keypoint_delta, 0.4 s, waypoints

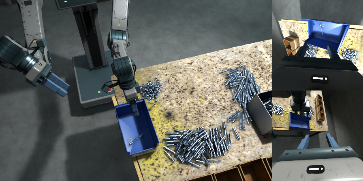R -243 693 400, 73 59 -34, 17 -64 -75, 60. L -7 906 433, 19 91 -37, -25 41 88, 69. Camera 1999, 0 87 50, 100 0 0

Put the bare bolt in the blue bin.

done
